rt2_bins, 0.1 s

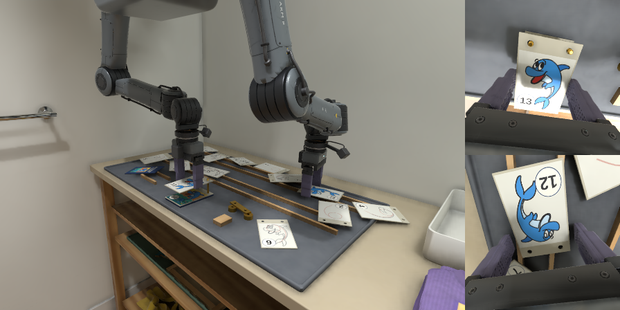R 385 -234 28, 0 0 -100, -98 -20 0, 94. L 87 11 63, 1 0 -100, 0 -100 0, 79. Base. Camera -378 -634 372, 68 68 -28, 71 -71 1

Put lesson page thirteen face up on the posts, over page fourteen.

0 128 128 128 128 128 128 0 128 128 128 128 128 127 63 128 128 128
